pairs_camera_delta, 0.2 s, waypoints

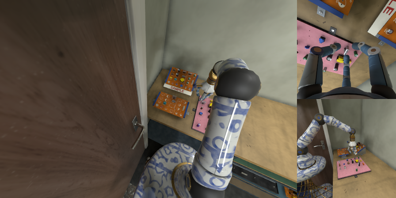R 381 -14 747, -1 60 80, 50 -69 52, 34, tips 0 -25 146, 22 12 147, -21 13 146. Base. Camera 678, 0 -59 -81

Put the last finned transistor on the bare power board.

position x=+40 y=+12 z=+16 rotation rx=+0.1 ry=-0.2 rz=-0.8 grip=+1 thumb thumb_x=+0 thumb_y=-1 thumb_z=+0 index index_x=+0 index_y=+0 index_z=+0 middle middle_x=+0 middle_y=+0 middle_z=+1 | base forward=+0 left=+1 turn_left=+0.0
